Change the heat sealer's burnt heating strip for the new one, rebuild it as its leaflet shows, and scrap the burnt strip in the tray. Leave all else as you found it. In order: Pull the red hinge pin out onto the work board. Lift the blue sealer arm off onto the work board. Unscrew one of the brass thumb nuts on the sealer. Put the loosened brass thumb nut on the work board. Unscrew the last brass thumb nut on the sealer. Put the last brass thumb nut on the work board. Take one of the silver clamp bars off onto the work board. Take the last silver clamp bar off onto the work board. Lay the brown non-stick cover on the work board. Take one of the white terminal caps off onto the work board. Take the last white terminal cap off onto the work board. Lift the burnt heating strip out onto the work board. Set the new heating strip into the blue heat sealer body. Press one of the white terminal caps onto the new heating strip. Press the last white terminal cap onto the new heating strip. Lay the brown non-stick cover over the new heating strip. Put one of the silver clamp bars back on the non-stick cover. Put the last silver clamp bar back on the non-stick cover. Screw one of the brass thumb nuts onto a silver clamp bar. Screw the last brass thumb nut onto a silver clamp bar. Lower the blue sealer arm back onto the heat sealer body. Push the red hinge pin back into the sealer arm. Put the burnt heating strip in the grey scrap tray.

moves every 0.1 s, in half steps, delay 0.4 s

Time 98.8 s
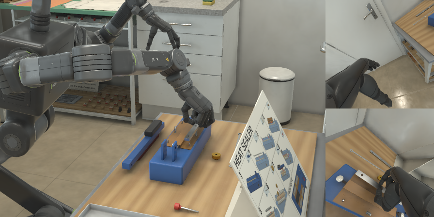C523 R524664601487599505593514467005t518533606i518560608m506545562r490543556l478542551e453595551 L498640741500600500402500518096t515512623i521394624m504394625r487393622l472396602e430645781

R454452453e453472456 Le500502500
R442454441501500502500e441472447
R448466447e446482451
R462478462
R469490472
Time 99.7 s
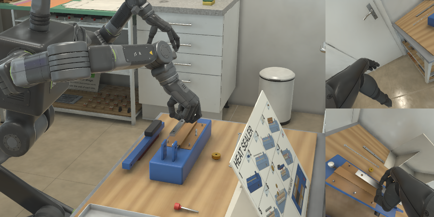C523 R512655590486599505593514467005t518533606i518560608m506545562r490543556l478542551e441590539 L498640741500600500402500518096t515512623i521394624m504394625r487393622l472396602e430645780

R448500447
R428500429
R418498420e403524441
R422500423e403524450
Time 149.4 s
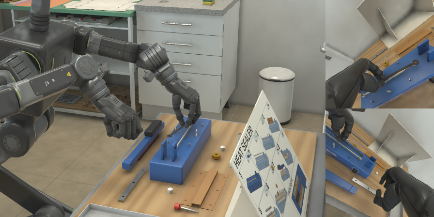C523 R471653557500600500594500467008t518531606i518563608m506544575r490540566l479539560e387612514 L516660602500600500406500533002t515462625i524446626m506443626r490458558l478459553e488633688

L491496559495534487500
L489496553494534490500
L491498547494532490500
R502498503 L491500547493530492500
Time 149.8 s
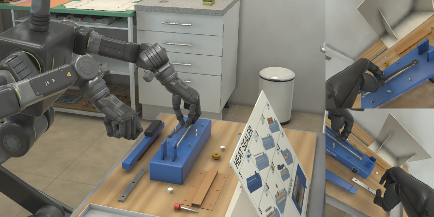C523 R471653557500600500594500467008t518531606i518563608m506544575r490540566l479539560e387612514 L515660603501600500407501536002t515462625i524446626m506443626r490458558l478459553e488633690

R520500514 L491502559489538490500
R542502528 L488502574486548488500
R570504544e595448511 L488504586485554486500e464518640
R592504557 L486504590483556487500t502492498i499505498m500504498e454510639
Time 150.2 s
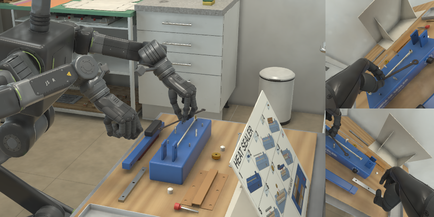C523 R471652557500600500595500467008t518531606i518563608m506544575r490540566l479539560e387612514 L514659613508600495417510555002t515462625i524446626m506443626r490458558l478459553e489636706

R601506561 L487504589482556490500t502491497r499500499
R602510563 L486504587482556492500i499506498r499499498l500500499
R604512562 L488504586478556494500l500499499
R602514563e616478559 L491504587476556495500m500503498
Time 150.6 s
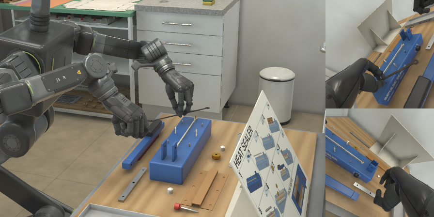C523 R478653562500600500595500467008t518531606i518563608m506544575r490540566l479539560e397607515 L512660625513598484438521575002t515462625i524446626m506443626r490458558l478459553e485640728

R601518561e606484561 L492504586477554497500t501494498m500501499
R601520561 L492502586478556499500t500495499i499504499l501500499
R600524559 L491504584478556502500i499504498
R602524558 L492502581476556503500r500500499
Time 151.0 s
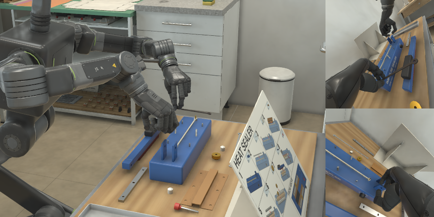C523 R498655573499600500594501467008t518531606i518563608m506544575r490540566l479539560e421599523 L509661641511594468471534590000t515459624i524447626m506446624r490457557l478459552e474641751

R599528558e584518580 L492502572480550505500i499504498m500501500
R599532558e578522584 L493502560482544506500
R593542555 L495500535490528503500t501499500i499503500m500500501
R590552551 Lt501500500i499502500r500500502l500501502
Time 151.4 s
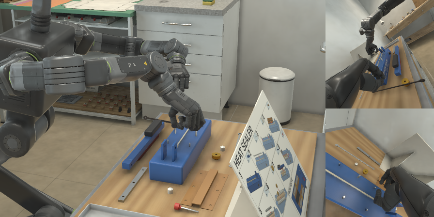C523 R518660585499600500594501467008t518531606i518563608m506544575r490540566l479539560e441597536 L508662657498588453504547588000t515456623i524449626m506446624r489457556l478458551e465645760

R587562549 Li499503499r500501503
R583560546 Lt501498500m500501500r500501503l501501503
R569552538 Lt501496499r500501502
R550536529
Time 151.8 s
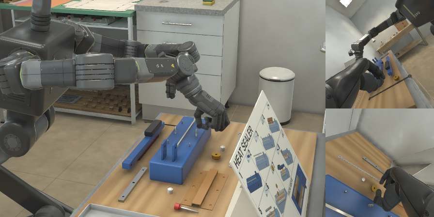C523 R538666597499600500594501467008t518531606i518563608m506544575r490540566l479539560e456601552 L506663669482582446526557578000t515456623i524449626m506446624r490457556l478458551e464648759

R526518513 Lm500501500r500500501l500500501
R508506502
hold
hold
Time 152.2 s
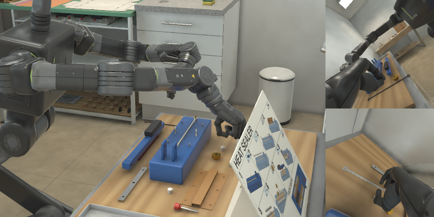C523 R554678606499600500595501467008t518531606i518563608m506544575r490540566l479539560e466612569 L506663669481582446527557578000t514459624i523452625m506446625r490458559l479459554e464648758

Lt501496499
hold
L497498499
hold
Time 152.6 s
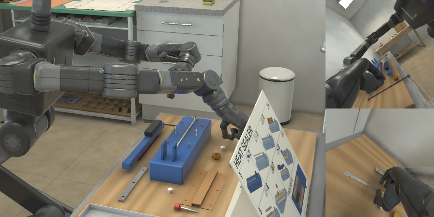C523 R557681608500600500595500467008t518531606i518563608m506544575r490540566l479539560e468615574 L506663669481582446527557578000t514458624i523452625m506447625r490458560l478459554e464648758

Li501499500
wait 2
R498496497 L497498495i500499500m500501500
R499496494
hold
Lm500501499
R497498499
hold
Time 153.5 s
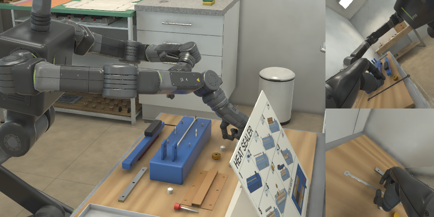C523 R557681608500600500594500467008t518531606i518563608m506544575r490540566l479539560e468615574 L506663669481582446527557578000t514458624i524452625m506447625r490458560l478459554e464648758

R497504499
R496516498e503504505
R496524498
R496524498
R497518499
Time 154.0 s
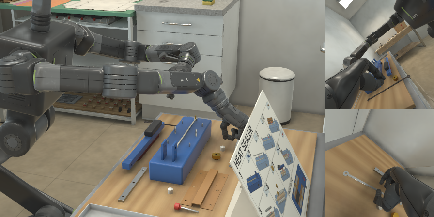C523 R557681607500600500594500467008t518531606i518563608m506544575r490540566l479539560e468615573 L506663669481582446527557578000t514458624i523452625m506447624r490458560l478459554e465649758

R496514498
R497510499t500505500i501495500
hold
R497504499 Lt501496498
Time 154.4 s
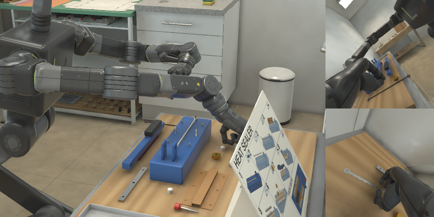C523 R557685607500600500594500467008t518531606i518563608m506544575r490540566l479539560e468616574 L506663669481582446527557578000t514458624i523452625m506447624r490458560l478459554e465649758

Rt500502500i500495500
Ri500495500
Rt500501500
Rt500502500i501495500
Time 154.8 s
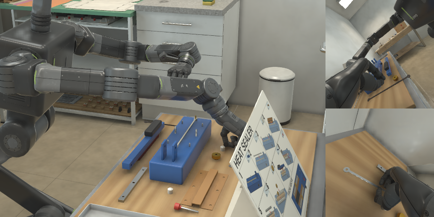C523 R557687607500600500594500467002t518535606i519559608m506544575r490540566l479539560e468618574 L506663669481582446527557578000t514458624i523452625m506447624r490458560l478459554e465649758

Rt500503500i501495500
Rt500503500
Rt500504500i500496500
Rt500501498i500498498m500500499r500500499l500500499 Li501498500
R494504501t500502498i500497498m500500497r500500497l500500497
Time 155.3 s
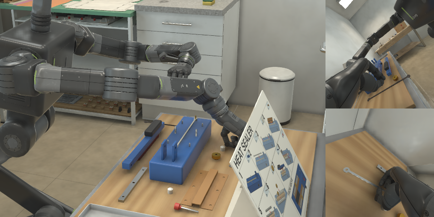C523 R558687607501600500594499467000t518537607i519556608m507544575r490540566l479539560e468618574 L506663669481582446527557578000t514459624i523452625m506448624r490458560l478459554e465649758

R496498500
R496490500t501504498i501495498m500500497r500500497l501500497
R496480500m500500497r500500497l501501498
R497472499
R496466498t500504498m500500497r500501498l500501498
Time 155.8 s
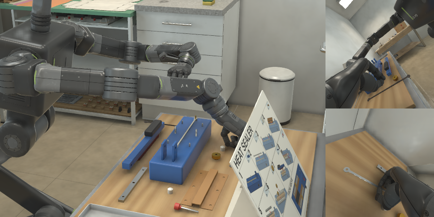C523 R557687607501600500594499467000t517538606i519555608m507544574r490540565l479539559e468618574 L506663669481582446527557578000t514458624i524452625m506448624r490458560l478459554e465649758

R496468498
R497476499i500496498m500500497r500501498
hold
hold
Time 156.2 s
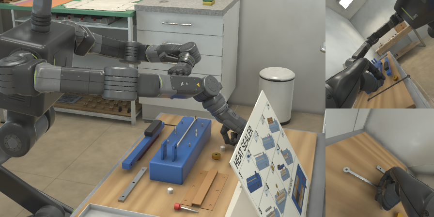C523 R557684607500600500595500467000t518537607i519554608m507544570r490540561l479540556e468616574 L506663669481582446527557578000t514458624i524452625m506448624r490458560l478459554e465649758

hold
hold
R476484495498502501500
R452468493e487468466
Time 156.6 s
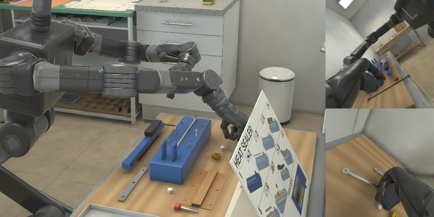C523 R557680607500600500594500467000t517537607i519554608m507544567r490541560l479540554e468614573 L506663669481582446527557578000t514458624i524452625m506448624r490458560l478459554e465649758

R419448489498506501500e474444444
R399438490498506504500e465438437 L496496498500500500500
R391434488496508505500e464440442 L497498499
R399438490496506505500e464448451 Li500499500
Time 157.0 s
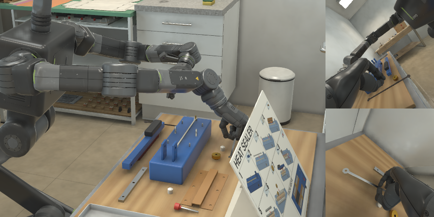C523 R555679607500600499594500467000t517537607i519554608m507544566r490541559l479540554e467614572 L506663669481582446527557578000t514458624i524452625m506448624r490458560l478459554e465649758

R423452492498506504500e471458466
R448470494 L501498497t501496499
R458484495499504503500 L516502491503500498500
R455492494 L534508482508500498500
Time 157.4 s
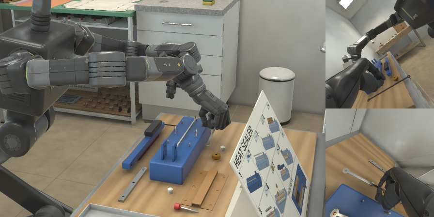C523 R537667605499600497593500463000t517537607i519554608m507544566r490541559l479540554e461602560 L506663669481582446527557577000t514458624i524452625m506448624r490458560l478459554e465649758

R459496497499502503500 L556512474511500496500
R466498494499502503500 L570516468513500495500
R467504496499502503500 L576518464515500494500e557480427
R465510495498502501500 L576518464518500494500
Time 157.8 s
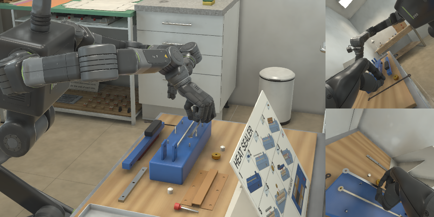C523 R526662604497600496592501460000t517537607i519554608m507544566r490541559l479540554e456596555 L508663668482583447527556578000t514459624i524452625m506448624r490458560l478459554e465649757

R472508496 L577516466517500493500
L574516468515500494500
L563514472513500495500
L548510479511500496500
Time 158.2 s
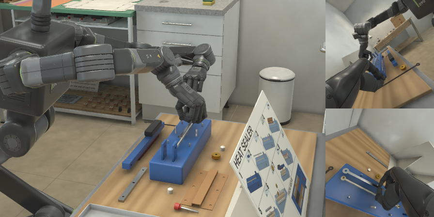C523 R519663604496600496591502459000t517537607i519554608m507544566r490541559l479540554e454595552 L522667662484587454529549583000t514459624i524452625m506448624r490458560l478459554e475648746

L525506488
L509500495
hold
hold
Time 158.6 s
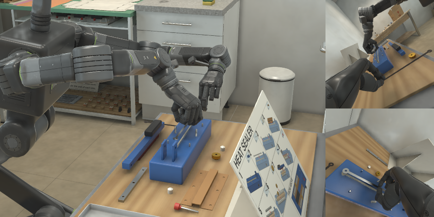C523 R517664603496600495591502459000t517537607i519554608m507544566r490541559l479540554e454595551 L535671657486592463530540587000t514459624i524452625m506448624r490458560l478459554e484642730

Li501498500
hold
hold
hold
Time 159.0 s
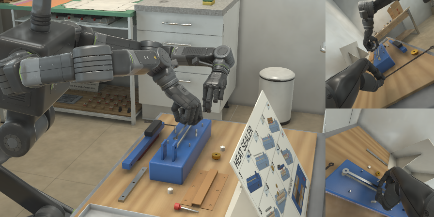C523 R517664603496600495591502459000t517537607i519554608m507544566r490541559l479540554e454595551 L538671656487593464531538587000t514459624i524452625m506448624r490458560l478459554e486640725

hold
R497500502
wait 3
R497500499500502500500
R496504500499502498500
R497508502499502498500
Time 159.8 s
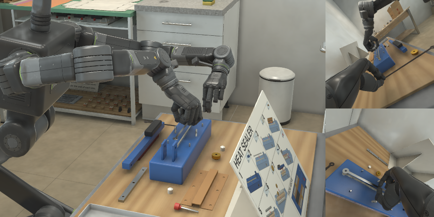C523 R517664604496600495591502459000t517537607i519554608m507544566r490541559l479540554e454596551 L538671656487593464531538587000t514458624i524452625m506447624r490458560l478459554e486640725

R498508501
R498508501
R497508499 Li500499500
hold
hold
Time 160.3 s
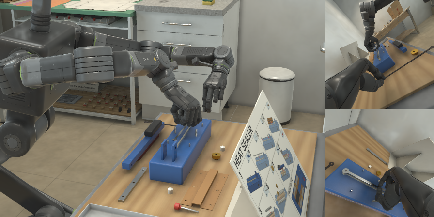C523 R517665604497600495591501458000t517537607i519554608m507544566r490541559l479540554e454596551 L538671656487593464531538587000t514458624i524452625m506447624r490458560l478459554e486640725

hold
hold
hold
hold
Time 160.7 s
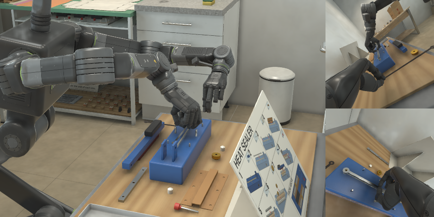C523 R517667604497600495591501458000t517537607i519554608m507544566r490541559l479540554e455597551 L538671656487593464531538587000t514458624i524452625m506447624r490458560l478459554e486640725

hold
R499500498503500501500
R499502498504498500500
R499502498504498500500
R497502499504498500500
R496502498505498501500
R496502498505498501500
R498502497504498500500
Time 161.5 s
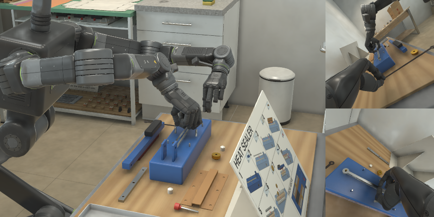C523 R517667604497600497591502458000t517537607i519554608m507544566r490541559l479540554e454597551 L538671656487593464531538587000t514458624i524452625m506447624r490458560l478459554e486640725

R499502498504500500500
hold
R499502498503500498500
R498504497i500498499l500500499
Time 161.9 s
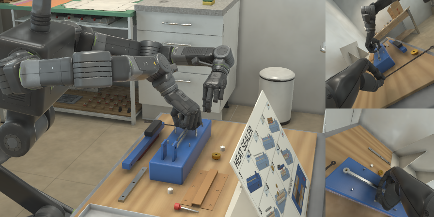C523 R517668604496600500591504460000t517537607i519554608m507544566r490541559l479540554e453598549 L538671656487593464531538587000t514458624i524452625m506447624r490458560l478459554e486640725

hold
R498504497503500501500
R496504498
hold
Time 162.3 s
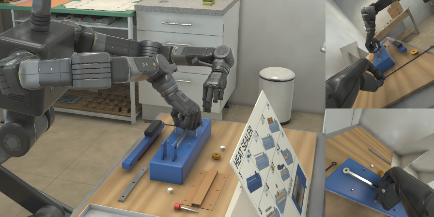C523 R517668604497600502592503460000t518537607i519553607m507544566r490541559l479540554e453599548 L538671656487593464531538587000t514458624i524452625m506447624r490458560l478459554e486640725

R498506497502502499500
hold
R498506497502500499500 Li501498500
hold
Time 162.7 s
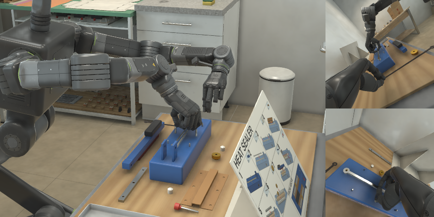C523 R517668604497600503592504460000t518537607i519553608m507544566r490541559l478540553e452600547 L538671656487593464531538587000t514458624i524452625m506447624r490458560l478459554e486640725

hold
Li500498500
hold
hold
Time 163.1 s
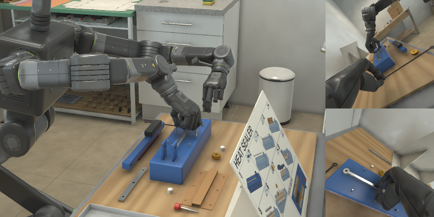C523 R517668604498600505592504460000t518537607i519553608m507544566r490541559l478540553e452600547 L538671656487593464531538587000t514458624i524452625m506447624r490458560l478459554e486640725

Rt500503498i500499500
Rt500501500i500501500
Rt500499500
Rt500498500i500502500
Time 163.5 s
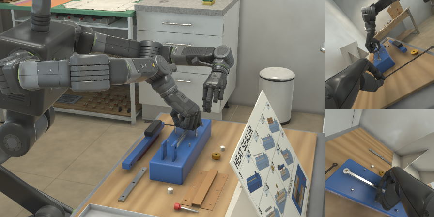C523 R517668604498600505592504460000t518537607i519553607m507544566r490541559l478540553e452600547 L538671656487593464531538587000t514458624i523452625m506447624r490458560l478459554e486640725

Rt500497500i500503500
Rt499496500i499505501
Rt499495500i499506501
Rt499495500i498507502
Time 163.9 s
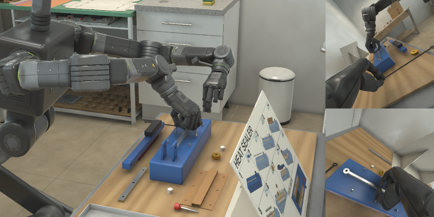C523 R517668604498600505592504460000t518537607i519553607m507544566r490541559l478540553e452600547 L538671656487593464531538587000t514458624i523452625m506447624r490458560l478459554e486640725

R497504495t499496500
R499504494t499497500i498507502 L499498498
R500502493501502502500 Lt501497499
R500500493t500501500m499500508r500499507l500499506e497492499
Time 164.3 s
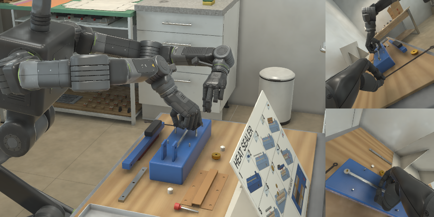C523 R517668604498600505592504460001t518533607i519554606m507544566r490541559l478540553e452600547 L538671656487593464531538587000t514458624i523452625m506447624r490458560l478459554e486640725

R500496493t500502499i499503501e497492499
R500494493t500506497i500498499m500500504r500500504l501499503 Li501498500
R500486493498502501500t501510495i501494497m500500497r500500497l501501498
R500474496495502499500t501510496i501494497m500500497r500500497
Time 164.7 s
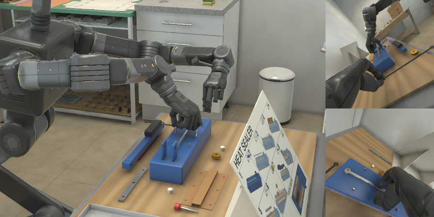C523 R516668604498600505592504460005t517530607i519556606m507544566r490541559l478540553e452600547 L538671656487593464531538587000t514459624i523452625m506448624r490458560l478459554e486640725

R499458498492500498500t501505498i501497499m500500497r500500497l501500498
R497444502t499495503i498508504m500499503r500500502l500499503
R497438502496500498500t499494504m500500505l500499504
R498440501 Lt501496499
